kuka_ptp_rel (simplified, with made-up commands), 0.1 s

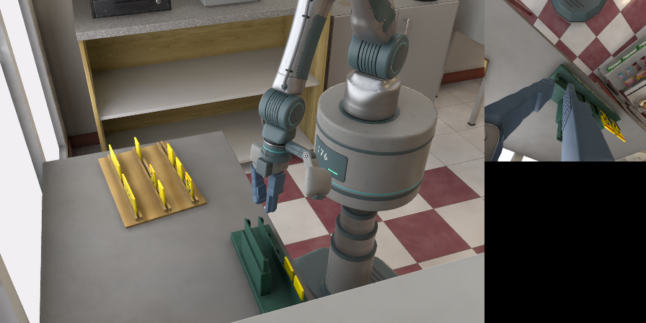R joints -20 29 125 1 17 5, 472 163 105, 14 6 -99, -24 97 2, 20. Torso joints 250. Camera 952 897 862, -39 -71 -58, -87 49 -1

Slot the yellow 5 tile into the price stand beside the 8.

PTP_REL {A1 3.10, A2 -0.21, A3 0.67, A4 -0.16, A5 -0.82, A6 7.01}
